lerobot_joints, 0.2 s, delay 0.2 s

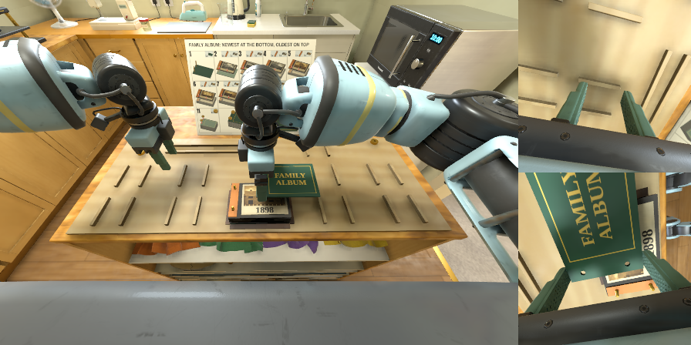R joints 115 14 -84 101 -89 97 -4, 437 -6 92, 0 -3 -100, -100 -1 0, 100. L joints 132 47 -108 103 -80 82 -36, 509 250 86, 1 0 -100, 100 1 1, 48. Torso joints 417. Base. Head 0 52. Camera 184 0 437, 62 0 -79, 0 -100 0
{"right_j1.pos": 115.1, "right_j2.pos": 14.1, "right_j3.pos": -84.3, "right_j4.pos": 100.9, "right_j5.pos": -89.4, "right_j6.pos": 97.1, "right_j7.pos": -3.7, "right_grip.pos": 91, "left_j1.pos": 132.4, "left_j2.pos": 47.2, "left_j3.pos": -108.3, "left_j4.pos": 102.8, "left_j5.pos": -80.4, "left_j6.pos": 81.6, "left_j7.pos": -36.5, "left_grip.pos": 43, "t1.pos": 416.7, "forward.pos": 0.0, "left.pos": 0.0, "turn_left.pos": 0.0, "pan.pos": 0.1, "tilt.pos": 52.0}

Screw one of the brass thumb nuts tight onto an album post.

{"right_j1.pos": 115.6, "right_j2.pos": 3.7, "right_j3.pos": -84.8, "right_j4.pos": 97.7, "right_j5.pos": -89.0, "right_j6.pos": 96.6, "right_j7.pos": 3.5, "right_grip.pos": 85, "left_j1.pos": 128.8, "left_j2.pos": 49.9, "left_j3.pos": -109.0, "left_j4.pos": 86.7, "left_j5.pos": -81.1, "left_j6.pos": 81.4, "left_j7.pos": -54.9, "left_grip.pos": 38, "t1.pos": 417.1, "forward.pos": -0.1, "left.pos": 0.1, "turn_left.pos": 0.0, "pan.pos": -0.1, "tilt.pos": 51.9}
